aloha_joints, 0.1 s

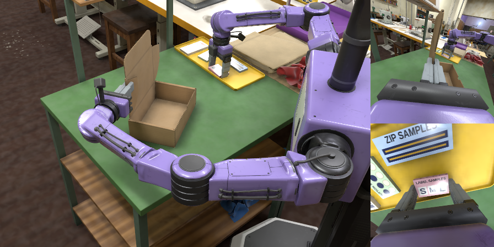R joints 144 87 31 107 -58 -101 2, 434 -459 18, 1 0 -100, -74 67 -1, 78. L joints 89 24 82 54 25 -74 105, 635 -12 187, -6 -100 -5, -100 6 3, 5. Torso joints 594. Base. Camera 226 894 884, 18 -74 -65, -96 -26 3
[1.551, 0.417, 1.430, 0.950, 0.438, -1.291, 1.840, 0.05, 2.514, 1.521, 0.536, 1.863, -1.015, -1.767, 0.036, 0.83, 0.594, 0.000, 0.000, 0.000]

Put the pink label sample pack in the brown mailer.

[1.547, 0.412, 1.426, 0.942, 0.434, -1.291, 1.838, 0.00, 2.533, 1.515, 0.549, 1.859, -0.983, -1.806, 0.052, 0.75, 0.594, 0.000, 0.000, 0.000]
